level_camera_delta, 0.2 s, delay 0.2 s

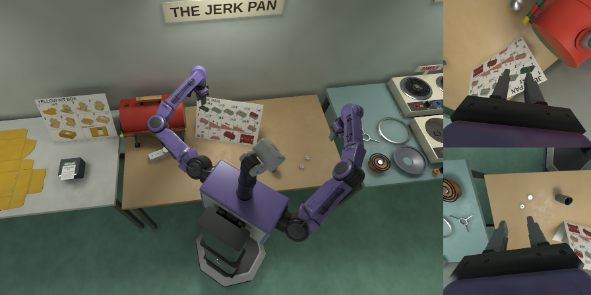R 596 1204 730, 1 100 -1, -96 1 -26, 42. L -118 1226 988, 0 100 0, -62 0 79, 32. Base. Camera 1591, 0 88 48, 100 0 0

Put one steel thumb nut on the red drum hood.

R501499498500500500500 L500499498500500500500 B590490376
